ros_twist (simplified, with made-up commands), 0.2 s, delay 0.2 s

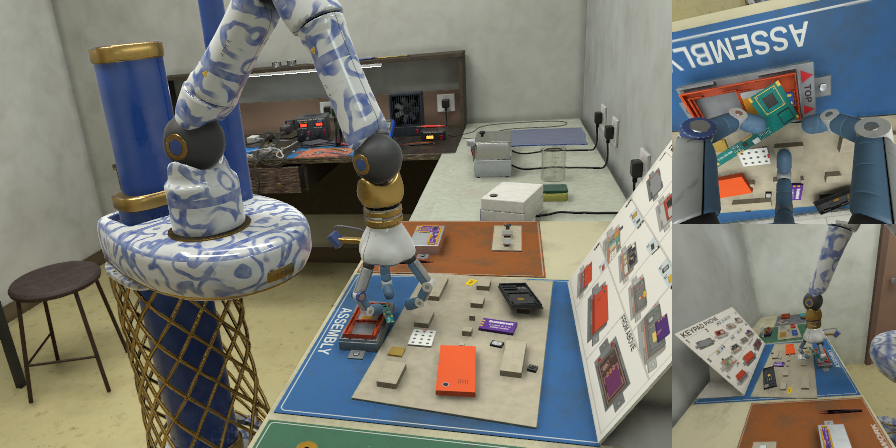R 429 112 29, 0 3 -100, 14 99 3, 43, tips 0 -30 133, 26 15 133, -25 15 133. Base. Camera 1035 -498 474, -73 61 -32, 66 74 -10

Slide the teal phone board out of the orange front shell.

twist: {linear: {x: 0.002, y: -0.001, z: -0.006}, angular: {x: 0.15, y: 0.00, z: -0.02}}
gripper: {position: 0.043}
thumb: {thumb_x: 0.000, thumb_y: -0.007, thumb_z: 0.000}
index: {index_x: 0.000, index_y: 0.000, index_z: 0.000}
middle: {middle_x: 0.000, middle_y: 0.000, middle_z: 0.000}
cmd_vel: {linear: {x: 0.000, y: 0.000}, angular: {z: 0.00}}
